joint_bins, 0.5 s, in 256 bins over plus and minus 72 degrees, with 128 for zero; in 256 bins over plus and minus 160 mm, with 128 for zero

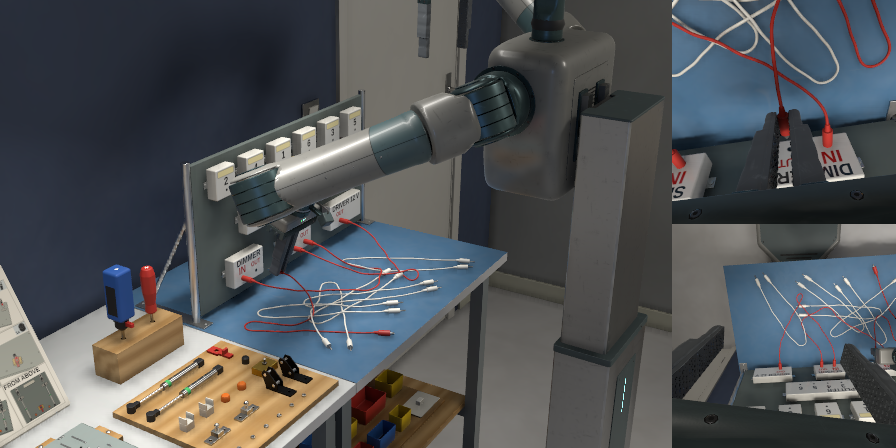R joints 118 29 -67 126 -48 102 -63, 343 -106 1467, 1 0 -100, 18 98 0, 128. L joints 66 48 -93 118 46 -75 79, 570 234 991, 34 2 -94, -2 100 1, 12. Torso joints 923. Base. Camera -655 1761 1909, 53 -76 -38, -82 -57 -1

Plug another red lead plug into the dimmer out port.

128 128 128 128 128 128 128 255 128 127 128 125 128 129 126 0 128 128 128 128
